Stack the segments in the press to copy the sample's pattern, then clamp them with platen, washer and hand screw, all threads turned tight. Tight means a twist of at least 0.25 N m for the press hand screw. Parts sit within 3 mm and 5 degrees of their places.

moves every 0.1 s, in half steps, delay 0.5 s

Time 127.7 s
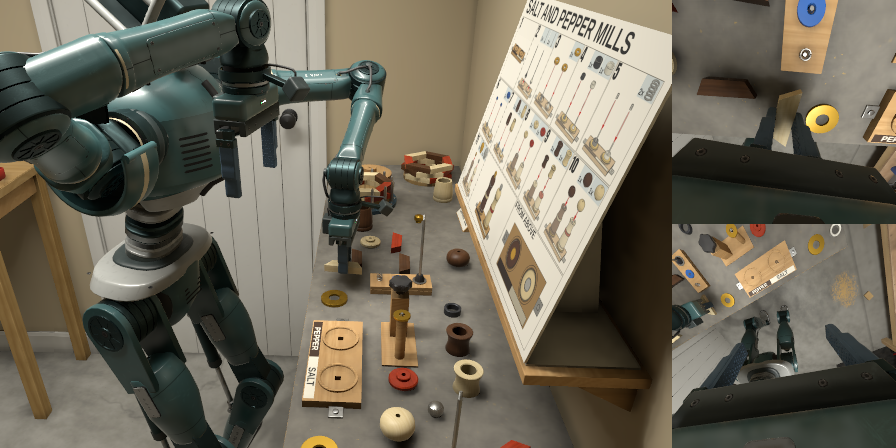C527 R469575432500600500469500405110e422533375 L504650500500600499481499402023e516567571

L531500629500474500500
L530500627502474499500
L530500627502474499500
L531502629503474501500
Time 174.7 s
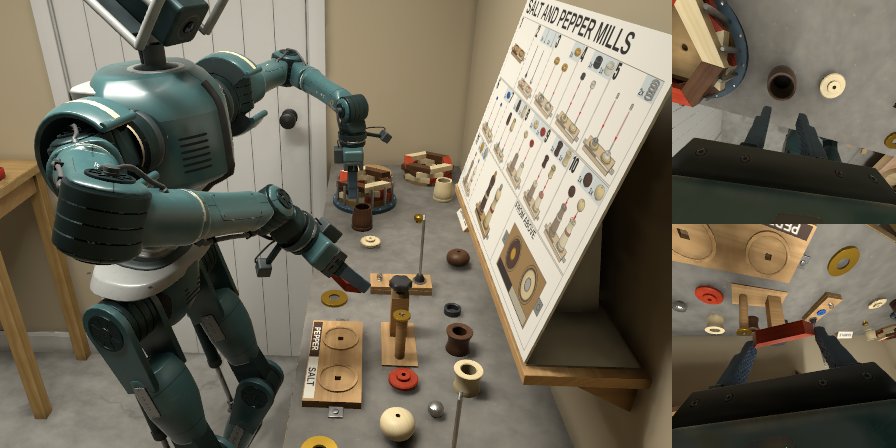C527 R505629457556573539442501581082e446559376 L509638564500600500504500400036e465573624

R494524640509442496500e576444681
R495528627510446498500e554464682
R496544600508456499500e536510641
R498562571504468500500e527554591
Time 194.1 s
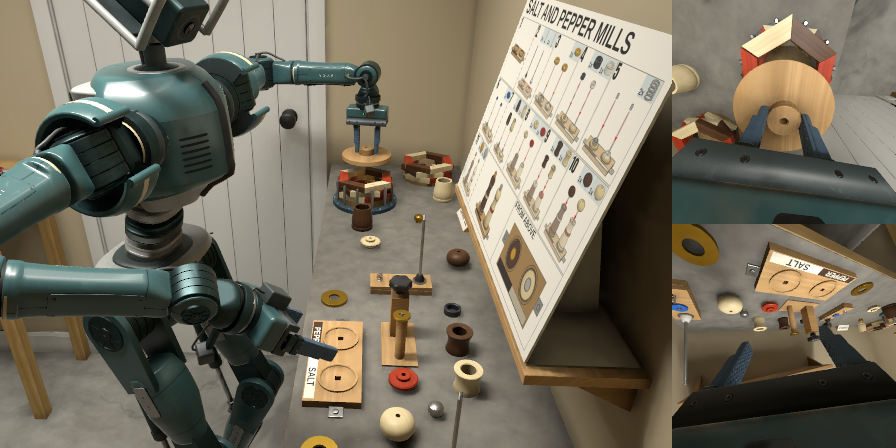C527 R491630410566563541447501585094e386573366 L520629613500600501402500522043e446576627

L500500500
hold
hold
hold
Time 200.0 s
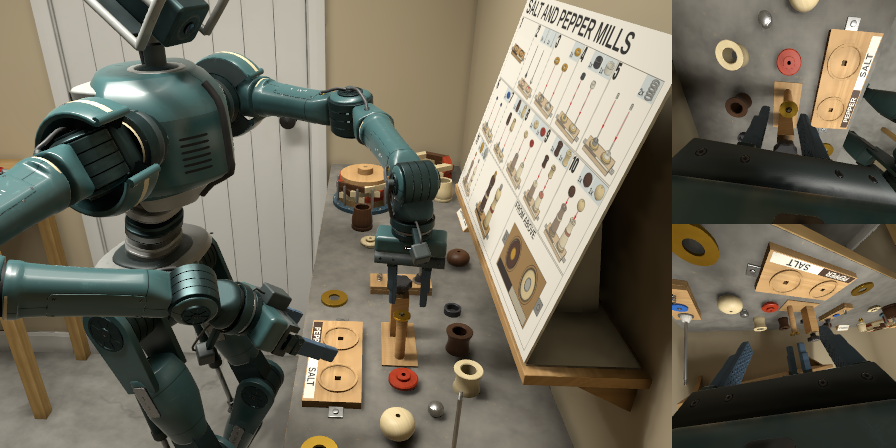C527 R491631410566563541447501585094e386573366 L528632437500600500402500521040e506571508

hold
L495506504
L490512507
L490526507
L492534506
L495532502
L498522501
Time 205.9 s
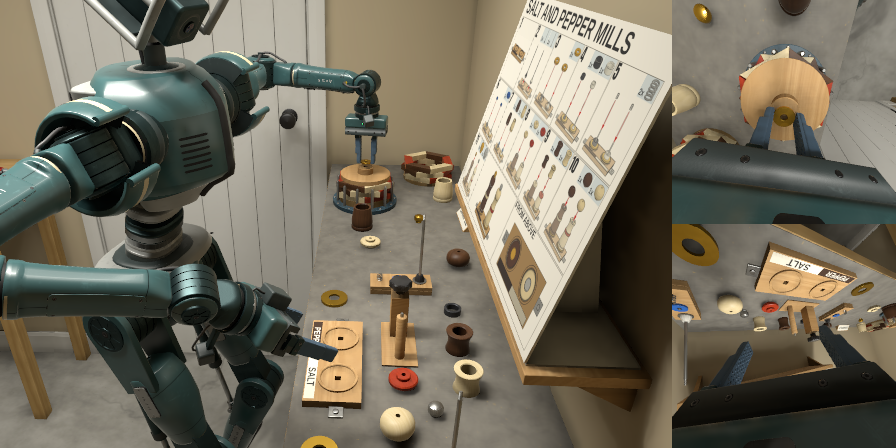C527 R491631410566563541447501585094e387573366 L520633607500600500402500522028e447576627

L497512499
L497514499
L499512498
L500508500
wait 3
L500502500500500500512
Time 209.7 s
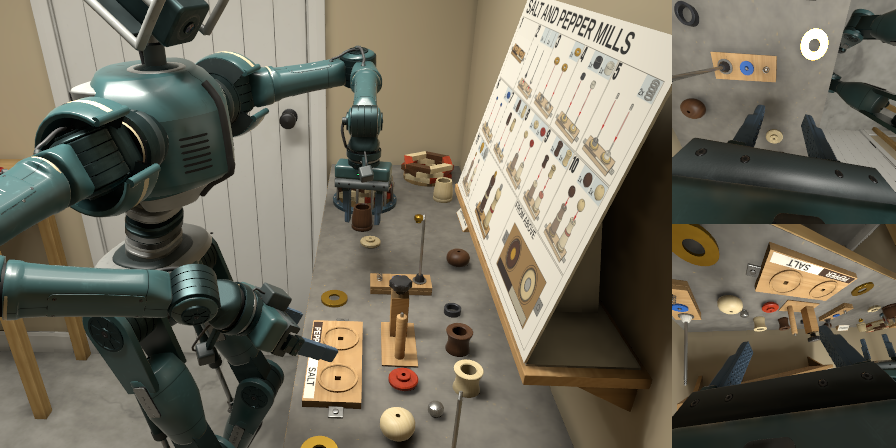C527 R491631410566563541447501585094e387573366 L514629503500600501402500522052e512564580

L538500402
L529500432
L518500457
L511500480
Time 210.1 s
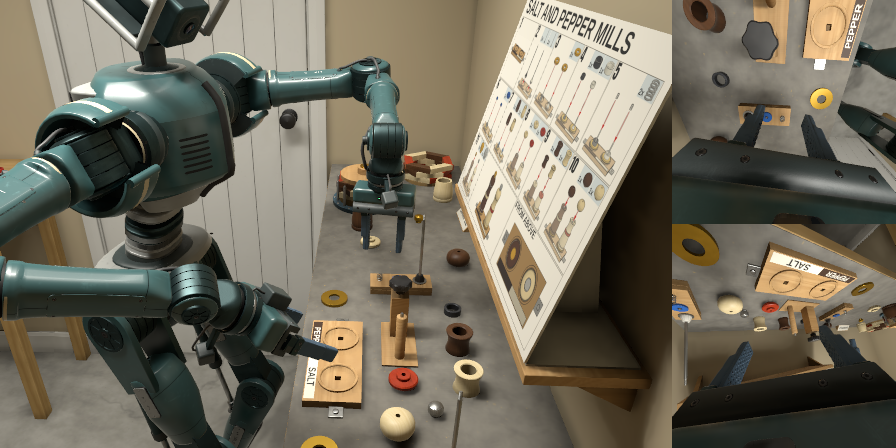C527 R491631410566563541447501585094e386573366 L522629474499600501402499522052e518565551

hold
hold
hold
hold
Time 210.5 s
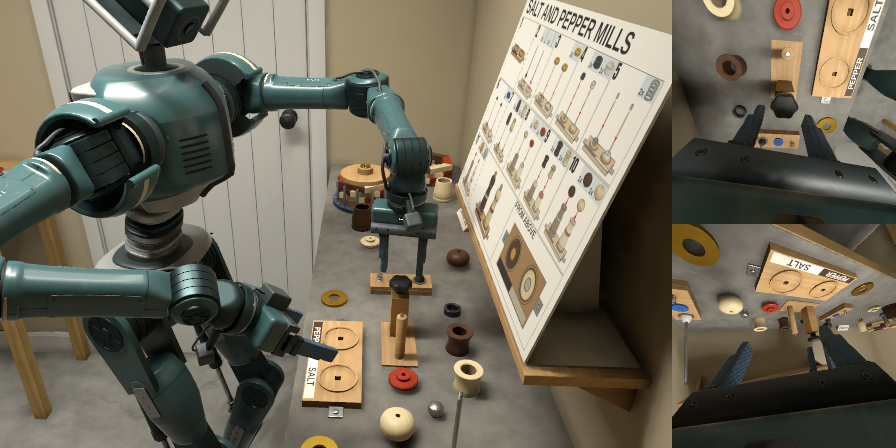C527 R491631410566563541447501585094e386573366 L528629456499600501402499522052e516567530

hold
hold
hold
L498500501500508500500
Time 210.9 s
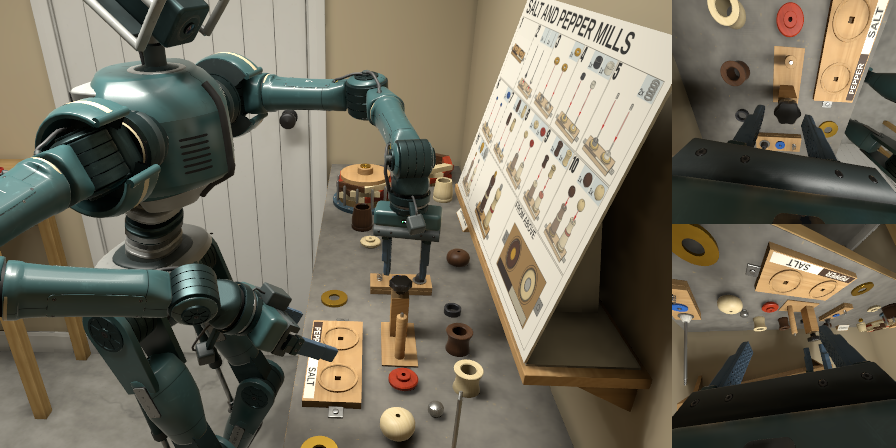C527 R491631410566563541447501585094e386573366 L529629454500600500402499522052e515567528

L497502503500520500500
L495506504499536498500
L493510505499546498500
L493516505500540500500
L497524503500526500500
L498530501
L498526501
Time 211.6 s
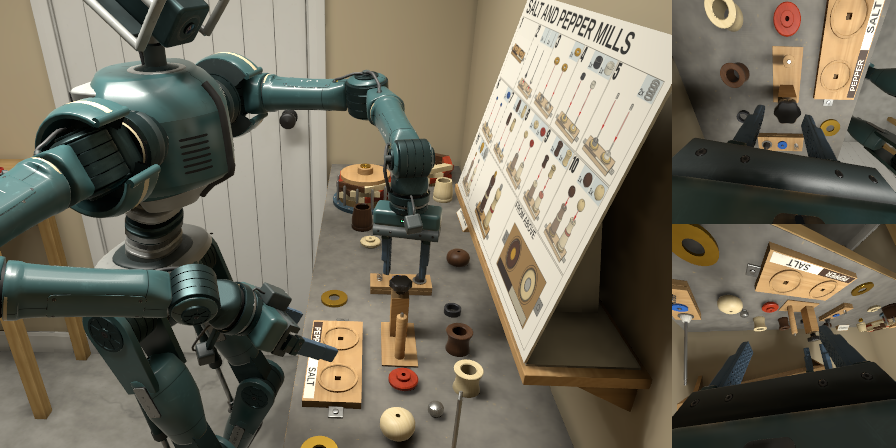C527 R491631410566563541447501585094e386573366 L529629455500600500405500531052e516568529

L500516500500500500500
hold
hold
hold
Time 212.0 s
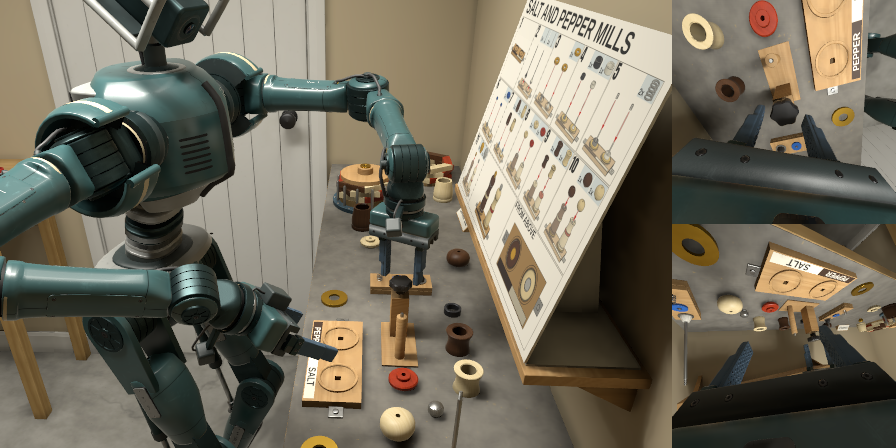C527 R491631410566563541447501585094e386573366 L528632455500600500415500553052e516569530

L500500500500500500460
L500500500500500500460
L500500500500500500460
L500500500500500500461
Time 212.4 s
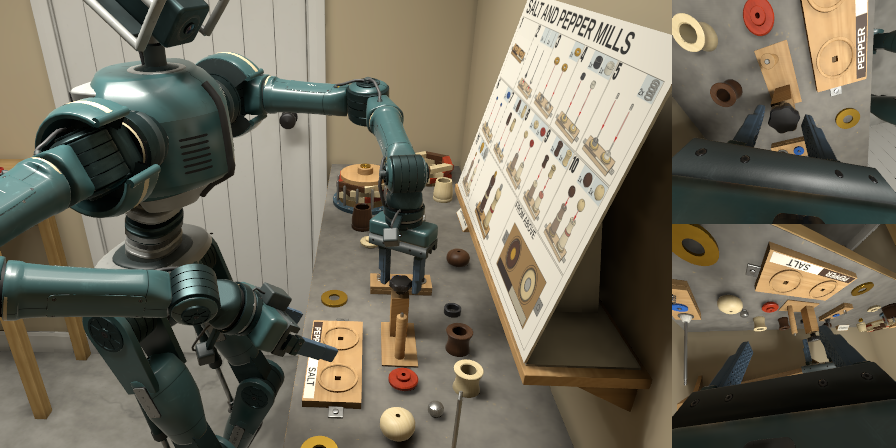C527 R491631410566563541447501585094e386573366 L528636455500600500416500554052e516571529

hold
hold
hold
hold
L500488500
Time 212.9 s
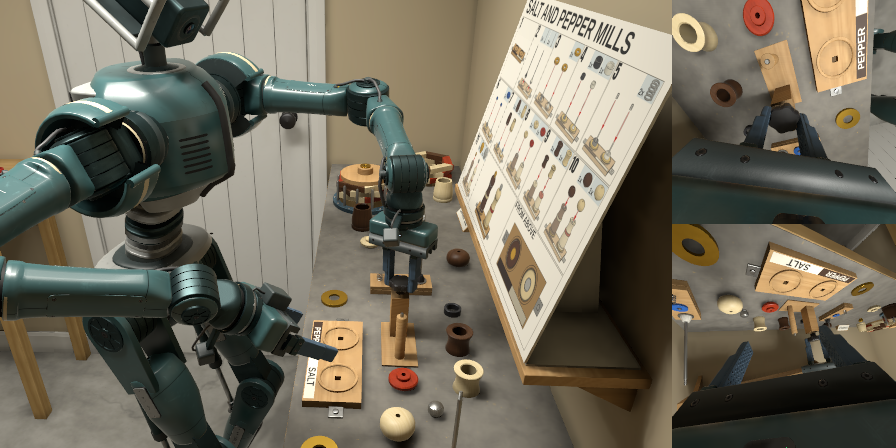C527 R491631410566563541447501585094e386573366 L528636455500600500416500554036e516571529

L500470500
L500444500
L500424500
L500414500
L500414500
L500424500
L499440503500496500500
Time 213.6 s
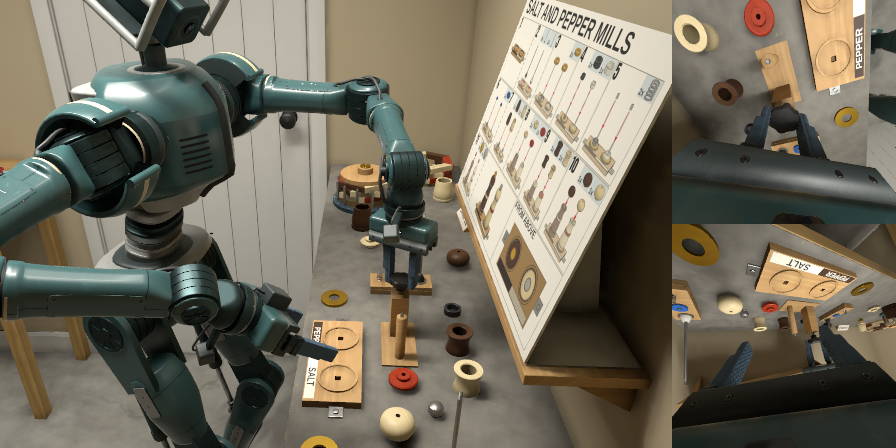C527 R491631410566563541447501585094e386573366 L528632455500600500416501555035e516568530

L499462518500486500500
L498478536500472500500
L496490561500454500500e509482560
L495496583501438502500
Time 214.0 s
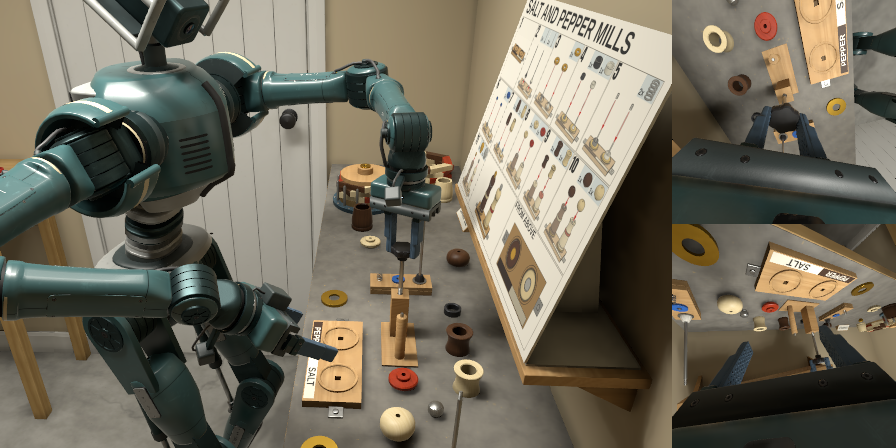C527 R491631410566563541447501585094e386573366 L528616455500600499416501555035e515561530

L492500606499420503500
L491502622499406503500
L490500631501400502500
L491500637501396502500
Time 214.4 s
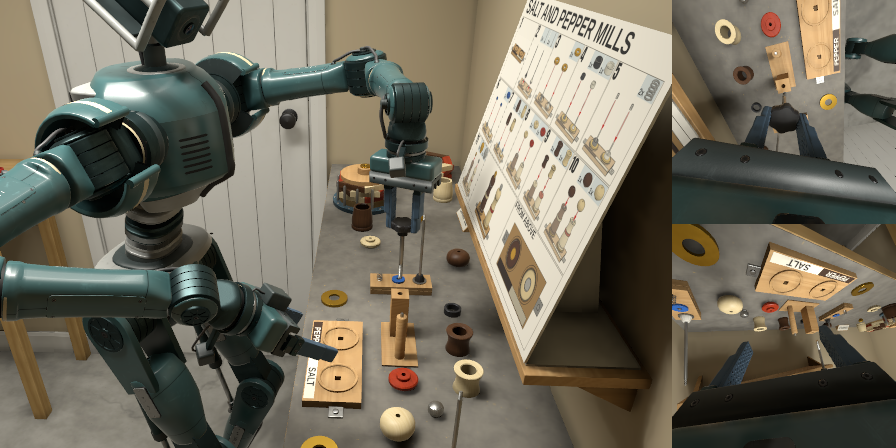C527 R491631410566563541447501585094e386573366 L527607459501600499411501545035e516557534

L490500636501396502500e462496631
L491500637501394502500e449498627
L491500637501394502500e439506623
L491500637501394502500
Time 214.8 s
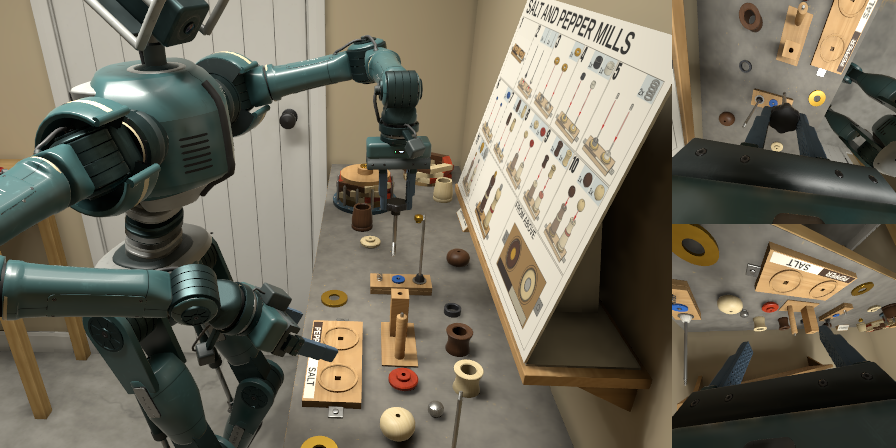C527 R491631410566563541447501585094e387573366 L526607480501600499400501491035e517554556

L491500637501394502500
L492500639501394502500
L493500637501396502500
L494500638501396502500
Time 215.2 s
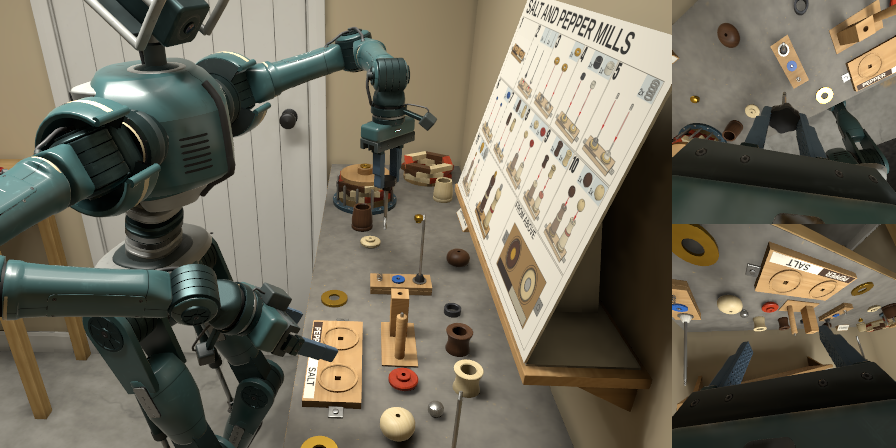C527 R491631410566563541447501585094e386573366 L524607509501600499434500424035e509554583

L494500638501394502500
L492500639503394501500
L492500641503394501500
L493500637502396499500e415544526
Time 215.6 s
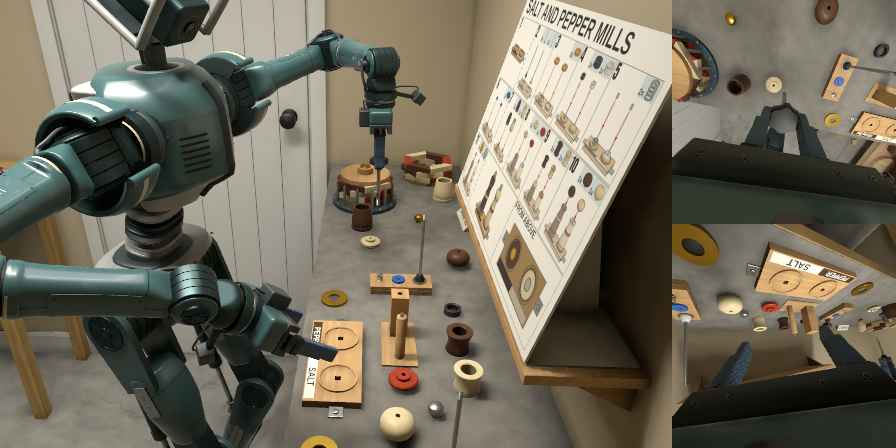C527 R491631410566563541447501585094e387573366 L522607542500600499516499401035e487561612

L493502632500400500500e428544516
L495500616501412502500
L496500596501428502500
L496502576503442501500e468506506
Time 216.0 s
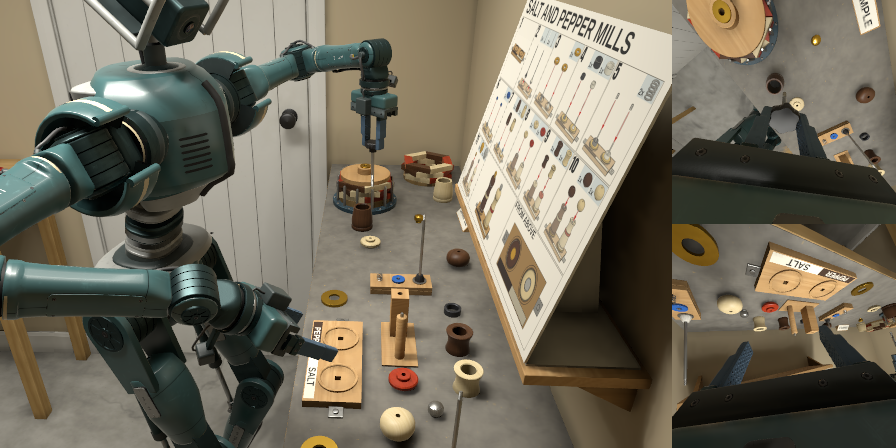C527 R491631410566563541447501585094e387573366 L521607567500600499574499433035e471569622

L497500554503462501500e480494504
L498498534502476499500e484492503
L500498515
L502500504500496500500
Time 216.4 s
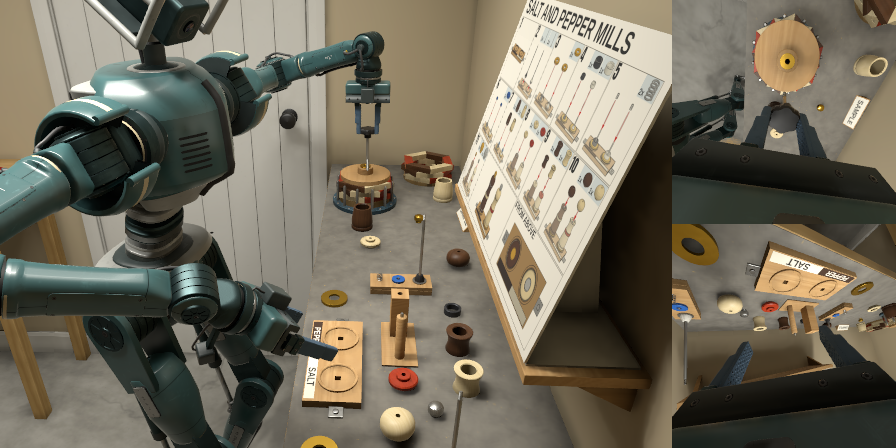C527 R491630411566563541447501585094e387572366 L519607597500600499600500505035e453578626

hold
hold
hold
hold
